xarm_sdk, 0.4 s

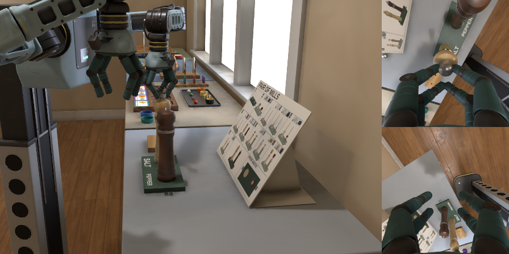R 314 -361 342, 0 0 -100, -98 21 0, 48, tips 18 -32 131, 19 32 131, -19 32 131, -19 -32 131. L 333 28 248, 0 0 -100, -80 -60 0, 18, tips 19 18 130, 19 -16 131, -19 -7 128, -19 5 127. Base. Camera 572 -1211 542, -10 95 -31, 99 11 1
right.set_servo_cartesian([313.7, -360.9, 341.9, 179.9, 0.2, -102.3])
right.set_gripper_position(366)
right.move_thumb(18.3, -31.8, 131.0)
right.move_index(18.6, 32.5, 131.4)
right.move_middle(-18.6, 32.3, 131.4)
right.move_ring(-18.6, -32.3, 131.3)
left.set_servo_cartesian([333.0, 28.1, 248.1, -179.9, 0.2, -53.1])
left.set_gripper_position(138)
left.move_thumb(18.8, 18.1, 130.1)
left.move_index(18.6, -16.3, 130.6)
left.move_middle(-18.6, -6.8, 127.5)
left.move_ring(-18.6, 4.7, 127.2)
base.move(0.0, 0.0, 0.0)

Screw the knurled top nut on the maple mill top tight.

right.set_servo_cartesian([313.5, -361.2, 341.8, 179.9, 0.1, -102.3])
right.set_gripper_position(365)
right.move_thumb(18.2, -31.8, 131.1)
right.move_index(18.6, 32.4, 131.4)
right.move_middle(-18.6, 32.2, 131.5)
right.move_ring(-18.6, -32.2, 131.3)
left.set_servo_cartesian([351.9, 30.2, 248.4, -180.1, 0.1, -116.6])
left.set_gripper_position(25)
left.move_thumb(18.7, 6.1, 125.6)
left.move_index(18.6, 2.5, 122.5)
left.move_middle(-18.6, 1.7, 123.6)
left.move_ring(-18.6, -3.9, 122.9)
base.move(0.0, -0.1, 0.0)
